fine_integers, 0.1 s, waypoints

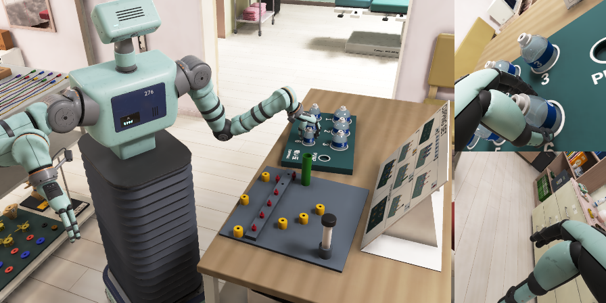R 428 -365 231, 0 0 -100, 100 0 0, 81, tips 13 -10 103, 18 89 104, 3 90 105. L 285 599 53, 2 3 -100, -40 -92 -3, 44, tips 12 -10 104, 20 -66 105, 5 -66 105. Base. Camera 1306 -507 925, -69 48 -53, 59 81 -3
42806,-36545,23149,-22195,-22196,15,8060,1261,-1033,10330,1784,8897,10428,339,8961,10529,28461,59903,5300,-30465,6331,-221,4376,1243,-993,10447,2035,-6619,10548,521,-6637,10524,0,0,0

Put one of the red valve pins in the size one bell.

42772,-36486,23189,-22190,-22191,11,8060,1258,-1031,10331,1784,8896,10429,337,8961,10529,28372,59913,5310,-30552,6454,-263,5001,1246,-820,10446,2034,-6938,10544,520,-7067,10522,-6,1,5
